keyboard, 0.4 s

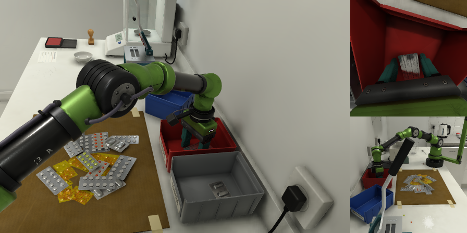R 118 521 576, 0 100 0, -60 0 80, 60. Camera 539, 7 58 81, 99 -12 0

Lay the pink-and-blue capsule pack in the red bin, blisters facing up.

> f2 s1 x4
